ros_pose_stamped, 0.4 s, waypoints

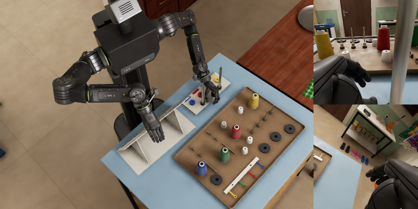R 535 -118 427, 0 0 -100, 100 0 0, 81, tips 13 -10 103, 18 89 104, 3 90 105, -11 90 102, -24 88 86. L 343 303 33, 46 -47 -75, -82 -54 -17, 26, tips 12 -24 103, 20 -63 105, 5 -62 105, -8 -34 55, -18 -33 50. Base. Camera 1224 -348 1763, -50 19 -84, 50 86 -11
right_pose: {position: {x: 0.5350, y: -0.1177, z: 0.4268}, orientation: {x: -0.708, y: -0.707, z: 0.001, w: 0.000}}
right_gripper: {position: 0.0806}
right_thumb: {thumb_x: 0.0125, thumb_y: -0.0104, thumb_z: 0.1033}
right_index: {index_x: 0.0178, index_y: 0.0890, index_z: 0.1043}
right_middle: {middle_x: 0.0033, middle_y: 0.0896, middle_z: 0.1053}
right_ring: {ring_x: -0.0106, ring_y: 0.0899, ring_z: 0.1022}
right_little: {little_x: -0.0237, little_y: 0.0878, little_z: 0.0858}
left_pose: {position: {x: 0.3428, y: 0.3029, z: 0.0326}, orientation: {x: 0.811, y: -0.468, z: 0.339, w: 0.093}}
left_gripper: {position: 0.0264}
left_thumb: {thumb_x: 0.0123, thumb_y: -0.0236, thumb_z: 0.1032}
left_index: {index_x: 0.0198, index_y: -0.0627, index_z: 0.1050}
left_middle: {middle_x: 0.0048, middle_y: -0.0624, middle_z: 0.1055}
left_ring: {ring_x: -0.0080, ring_y: -0.0338, ring_z: 0.0550}
left_little: {little_x: -0.0180, little_y: -0.0328, little_z: 0.0498}
base: {forward: 0.0000, left: 0.0000, turn_left: 0.000}

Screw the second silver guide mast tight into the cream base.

right_pose: {position: {x: 0.5337, y: -0.1186, z: 0.4275}, orientation: {x: -0.708, y: -0.707, z: 0.001, w: 0.001}}
left_pose: {position: {x: 0.3122, y: 0.2851, z: 0.0330}, orientation: {x: 0.811, y: -0.467, z: 0.340, w: 0.090}}
left_gripper: {position: 0.0336}
left_thumb: {thumb_x: 0.0130, thumb_y: -0.0168, thumb_z: 0.1045}
left_index: {index_x: 0.0198, index_y: -0.0622, index_z: 0.1050}
left_middle: {middle_x: 0.0048, middle_y: -0.0620, middle_z: 0.1050}
left_ring: {ring_x: -0.0080, ring_y: -0.0338, ring_z: 0.0551}
left_little: {little_x: -0.0175, little_y: -0.0329, little_z: 0.0491}
base: {forward: 0.0004, left: 0.0000, turn_left: 0.000}
